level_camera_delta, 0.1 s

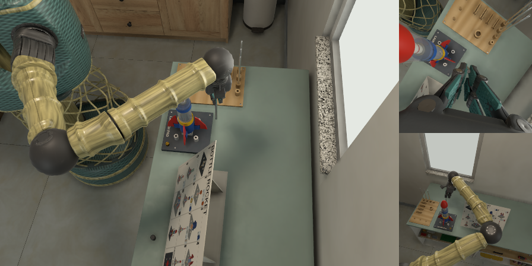R 0 970 658, -3 98 21, 99 -1 17, 7. Base. Camera 1236, -5 88 47, 100 6 0

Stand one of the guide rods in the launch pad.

R462493467499497501493 B500500500
